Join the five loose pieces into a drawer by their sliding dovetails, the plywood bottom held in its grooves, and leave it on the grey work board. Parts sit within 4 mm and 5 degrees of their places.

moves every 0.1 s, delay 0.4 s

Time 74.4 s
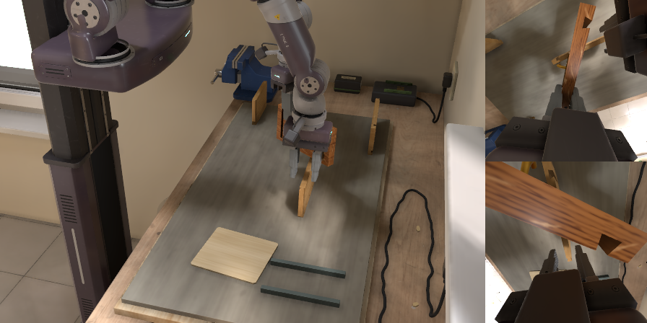C532 R532679520498600500596502473036e494566531 L523663557505600495429500430019e492549591

L468542509500488501500
L480544506499493501500
L491537503499497500500
L498524503500499499500
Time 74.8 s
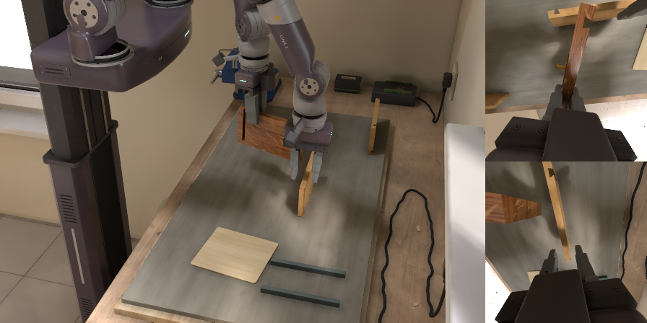C532 R532679520499600501596501473036e494566531 L502671562503600496450498414019e485549587

L500513502501500497500e501514494
Le499505496
L499502502
hold
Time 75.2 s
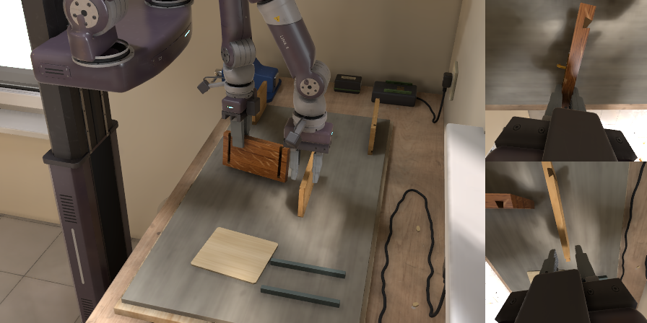C532 R532679520499600501596501473036e494566531 L498686563503600497456498410019e486562581

hold
hold
hold
R499498502
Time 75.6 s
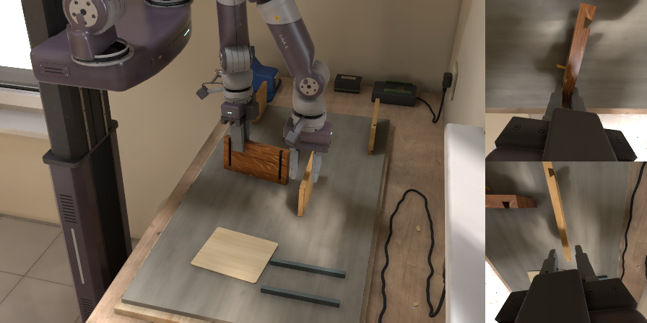C532 R532679520499600500596501473036e494566531 L498687563505600497456499410019e485562580

R499498503
hold
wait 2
R499504500499500500500 L499501502
R498510500 L499501502501500500523
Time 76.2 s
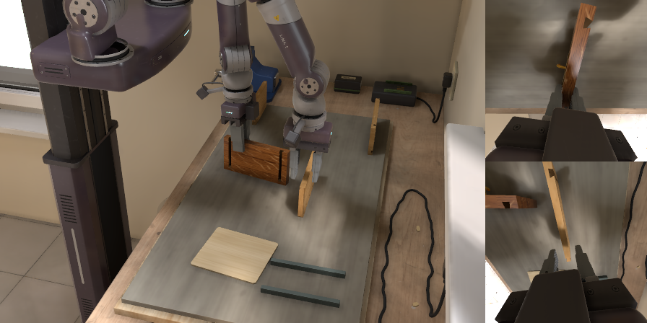C532 R532679521499600500596501473036e494566531 L498687563505600497456499410019e485562580

R498517501
R499520501500499499478
R499516501
R499510501
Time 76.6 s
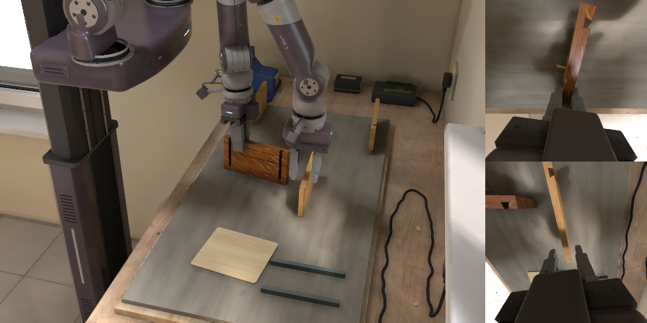C532 R532681521499600500596501473036e495567531 L498687563505600497456500410027e485563581

R499505501
R499501501500501500486
R499499501
R499498501
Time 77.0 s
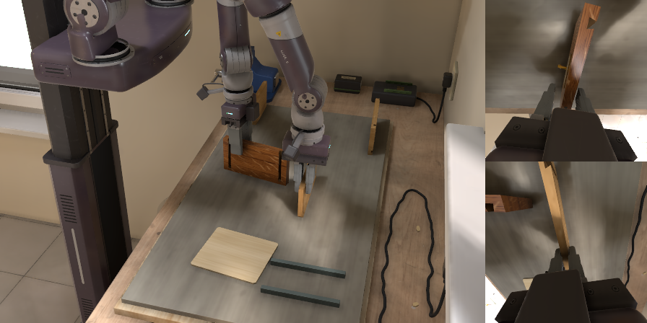C532 R532688521500600500597500474014e496573530 L498688563505600498456500410042e485563580

hold
hold
R499491502500503500500 L499491502
R498483504500508500500 L499480502
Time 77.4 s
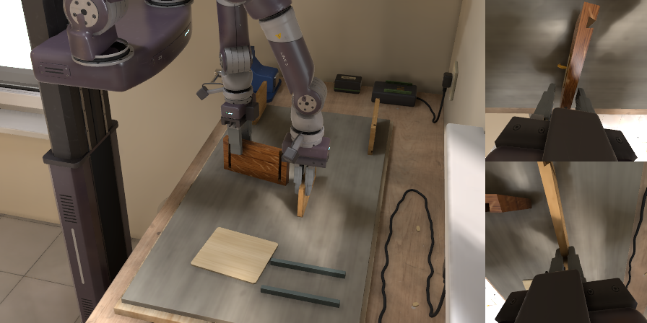C532 R532689521500600500596500473011e496573530 L498688563505600498456500410042e485563580

R497478507499520500500 L501464503500501500500
R494477509499532500500 L505454506500503500500
R493480511500540500500 L518460514500509500500
R493483512500544500500 L533474521501515499500
